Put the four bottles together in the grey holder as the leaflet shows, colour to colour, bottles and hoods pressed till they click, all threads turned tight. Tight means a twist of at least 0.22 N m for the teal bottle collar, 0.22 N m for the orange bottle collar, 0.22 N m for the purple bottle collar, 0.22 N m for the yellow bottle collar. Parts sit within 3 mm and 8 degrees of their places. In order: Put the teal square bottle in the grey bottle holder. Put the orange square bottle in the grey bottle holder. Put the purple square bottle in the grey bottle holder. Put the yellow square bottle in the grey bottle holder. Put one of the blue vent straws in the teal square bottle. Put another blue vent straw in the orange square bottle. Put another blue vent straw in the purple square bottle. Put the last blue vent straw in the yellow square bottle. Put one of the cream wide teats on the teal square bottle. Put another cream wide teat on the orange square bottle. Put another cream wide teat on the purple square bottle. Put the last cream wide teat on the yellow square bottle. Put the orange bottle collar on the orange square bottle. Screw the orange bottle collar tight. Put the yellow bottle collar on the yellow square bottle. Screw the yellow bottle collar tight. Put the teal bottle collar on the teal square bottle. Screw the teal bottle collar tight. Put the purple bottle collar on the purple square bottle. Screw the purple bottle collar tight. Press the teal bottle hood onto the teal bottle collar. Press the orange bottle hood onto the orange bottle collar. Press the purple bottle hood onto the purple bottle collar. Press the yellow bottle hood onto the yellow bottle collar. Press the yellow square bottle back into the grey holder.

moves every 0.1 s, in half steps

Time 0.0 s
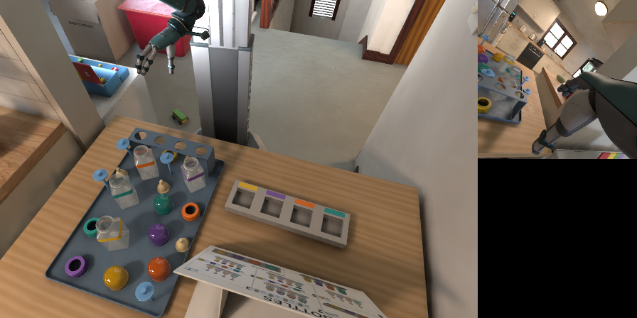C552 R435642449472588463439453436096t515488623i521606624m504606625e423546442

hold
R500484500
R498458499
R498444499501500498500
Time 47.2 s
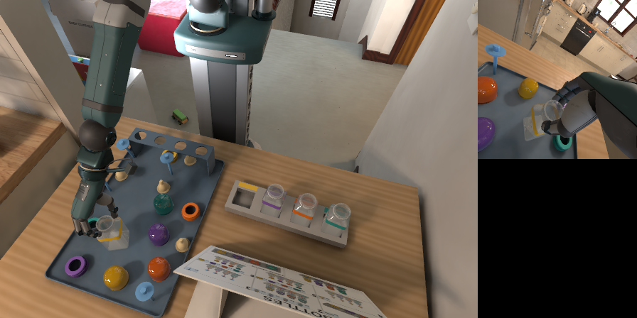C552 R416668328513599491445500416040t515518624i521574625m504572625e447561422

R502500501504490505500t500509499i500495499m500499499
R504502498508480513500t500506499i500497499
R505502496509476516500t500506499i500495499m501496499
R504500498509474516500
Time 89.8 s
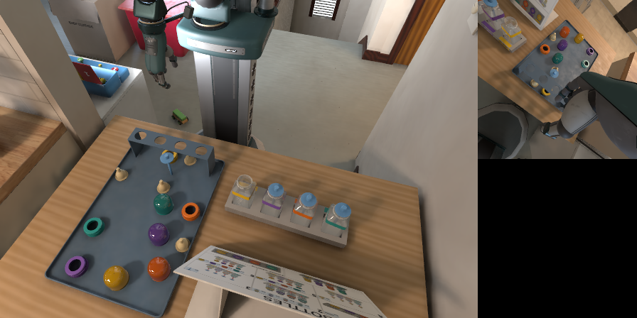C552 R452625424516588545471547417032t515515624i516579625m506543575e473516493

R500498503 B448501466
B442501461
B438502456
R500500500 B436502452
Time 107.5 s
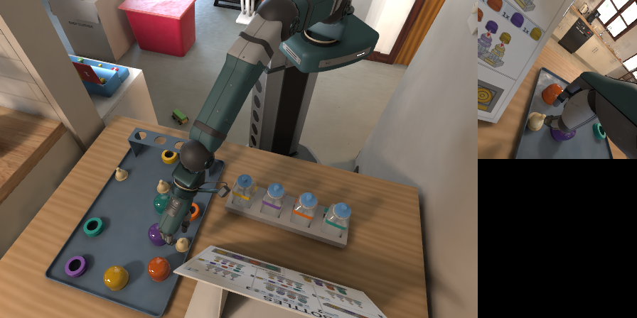C552 R462677324498600498441497419012t515528625i515566625m507544574e521579412

R500504500
R500524503
R499546504
R498544503
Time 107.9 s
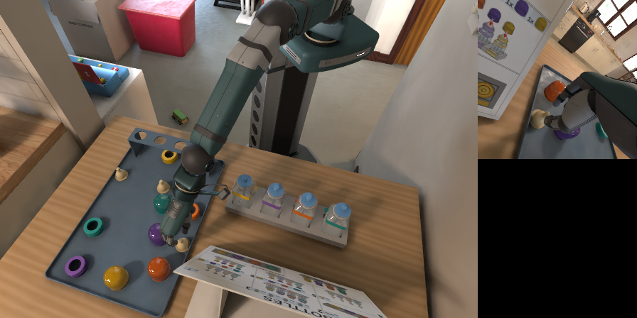C552 R462682324498600498441497419012t515528625i515566625m507544574e521583411

R499534502t500506500i500496500
R500516500
R502506501t500506500i500496500
Rt500505500i500496500
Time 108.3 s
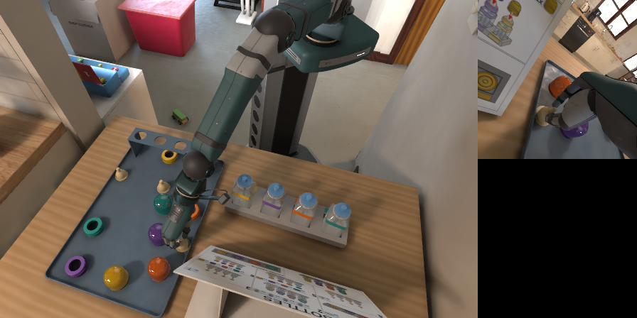C552 R462687325498600498441497419005t515533625i515562625m507544574e520586411

R500500500t500505500i500496500
Rt500505500i501496500
Rt500501500
Rt500504498i500497499
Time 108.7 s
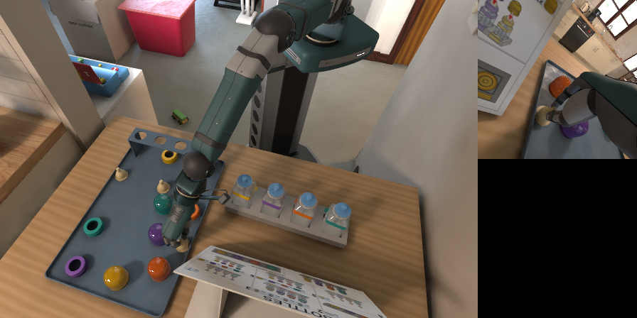C552 R462687325498600497441497419000t515536625i516559626m507544574e520586411

Rt501508497i501493498m500500497
R500496500t501511496i501490496
R500470500m500500497
R502440501m500500497
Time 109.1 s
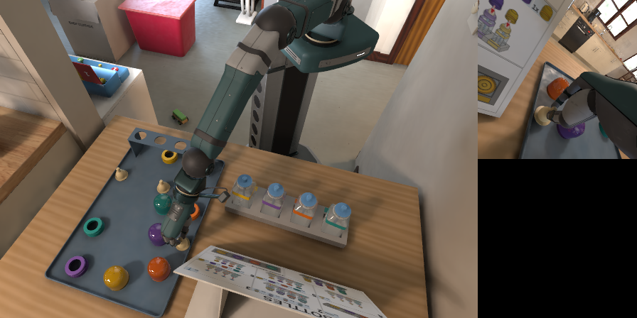C552 R462682325498600497441497419000t515538624i516558625m507544571e520584411

R507414500m500500497
R516402501500498500500m500500497
R540406506500496500500
R565422509500492500500m500500497
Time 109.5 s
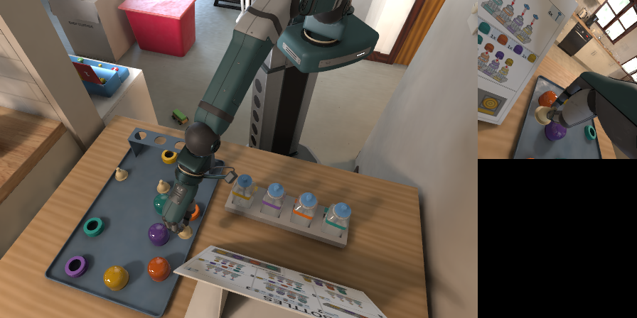C552 R468662325498600496443496418000t515538624i516558625m507544568e525567414

R586442509503490500500
R600462511503488500500
R610476511501486498500m500500497
R612482510501486498500
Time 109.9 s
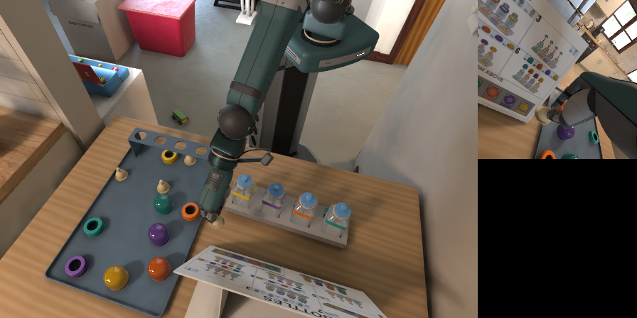C552 R490654328498600497451496413000t515539624i516558625m507544565e535552418

R614486511501484498500
R614488511503482500500
R614488511501482498500
R614486511501484498500
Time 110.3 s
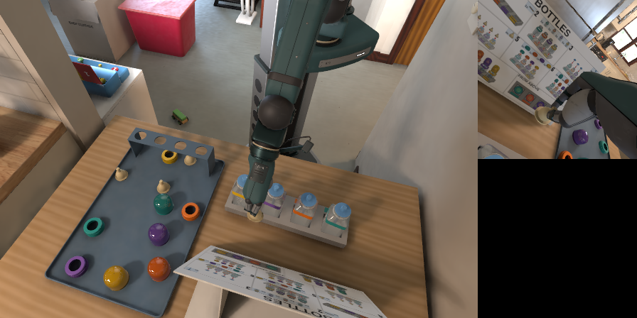C552 R514651331498600497463496407000t515539624i516558625m507544563e546542421

R614486511501482498500
R615488510501480498500
R615488510501480498500
R614486511501480498500
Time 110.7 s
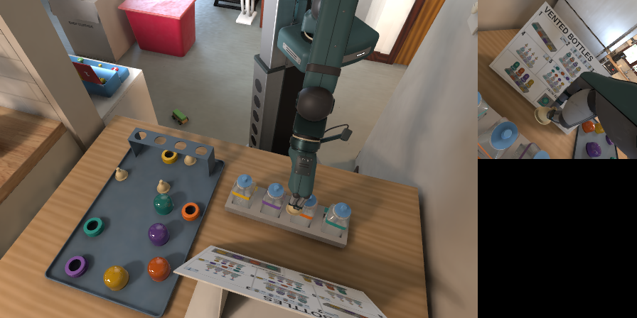C552 R538648334499600497476497403000t515539624i516558625m507544563e556536425

R614486511501480498500
R615486510501480498500
R608490510500480500500
R596498509500482500500
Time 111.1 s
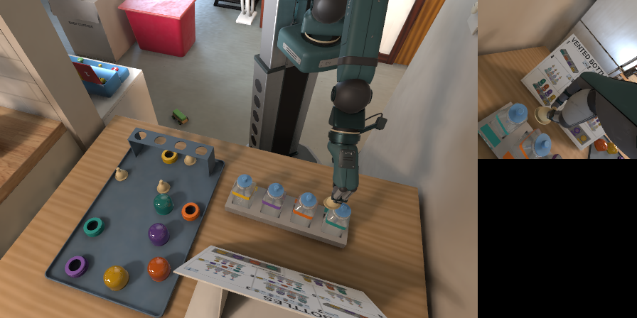C552 R561646337499600497492497400000t515539624i516558625m507544563e565532429

R569514506501488498500
R539524503501494498500
R519518501
R507506500500498500500
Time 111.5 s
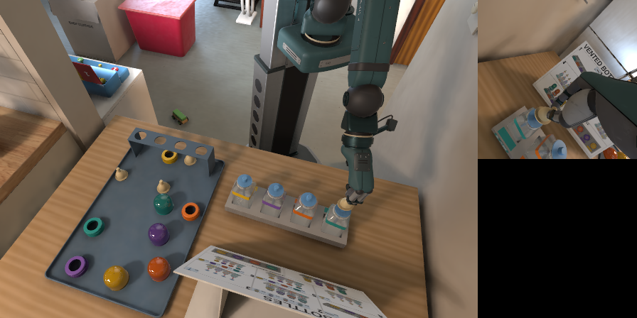C552 R568649337500600497496497400000t515539624i516558625m507544563e568532427

hold
R503500500
hold
hold
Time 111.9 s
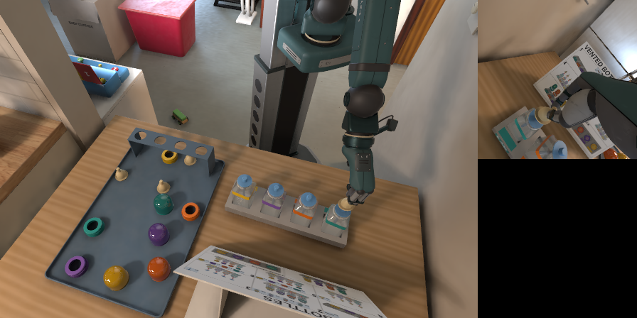C552 R569649337500600497497497400000t515539624i516558625m507544563e568533427

R497504498502508494500
R494510498505514489500
R496526499506510492500
R498536499502504497500t501507498i501493498m500501499
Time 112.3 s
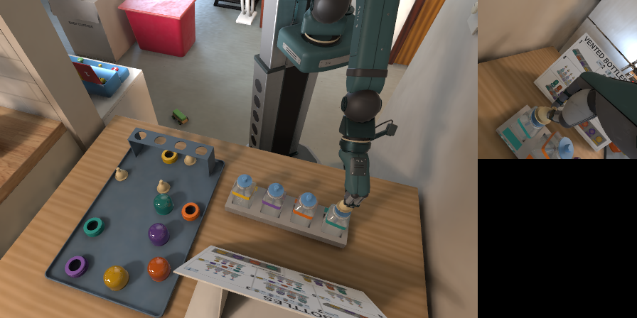C552 R568654337505600500489501401000t515539624i516558625m507544563e568534425

R500524500t500502499i500498499m500500499
R499510502t500499500i500501500m500499500
Rt500497500i500503500m500499501
Rt500495500i499505500
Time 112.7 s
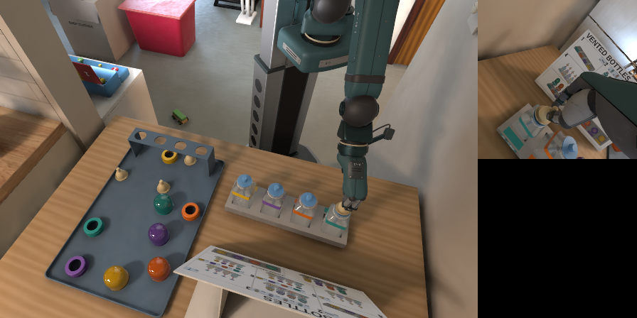C552 R568656337505600500489501401001t515536624i516560625m507544563e567536423

Rt500491500i499508500m500500502
Ri499505500m500499507
Ri500502501m499500505
Rm499500503
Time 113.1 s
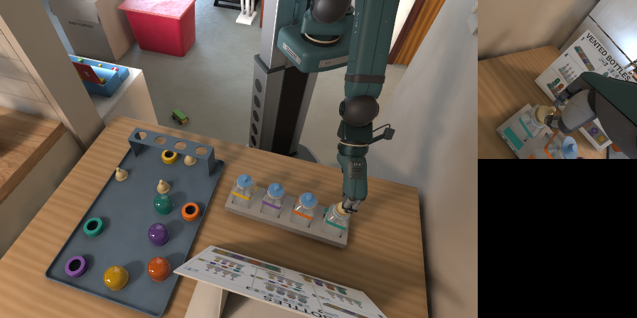C552 R568656337505600500489501401012t515528624i515566625m506543569e567536423

Rm500500502
Rm500500502
Rm500500502
Rm500500502
R500498500m500500502
R489484502500502500500m500500502
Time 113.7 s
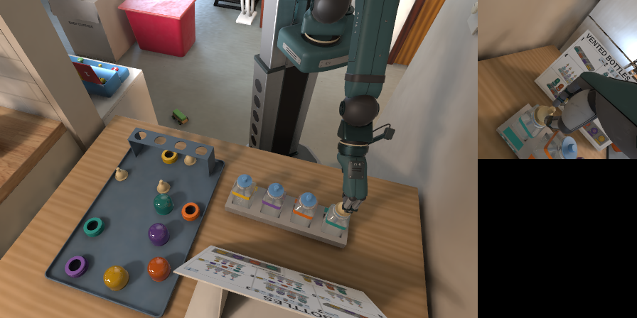C552 R568655337505600500489501401012t515528624i515566626m506543572e567536423

R471474504500506500500m500500502
R444482507500510500500m500501502
R420498510500516500500
R403508510500520500500
